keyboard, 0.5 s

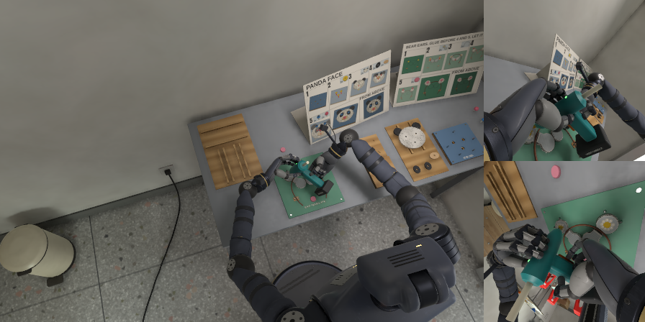R 249 1325 499, -63 1 -78, -18 97 16, 25, tips 17 20 108, 16 74 109, 6 46 62, -10 43 56, -22 42 51. L 209 1302 530, 98 19 -4, -7 15 -99, 35, tips 15 -25 124, 21 -75 126, 4 -75 125, -13 -76 121, -28 -71 109. Base. Camera 1440, -1 92 40, 100 1 0

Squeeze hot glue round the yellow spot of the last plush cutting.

R> a2 r10 w1 z16 thumb -5 -12 7 index -3 13 7 middle 0 -2 7 ring 0 -3 7 little 0 -1 4 L> a2 r12 w1 x15
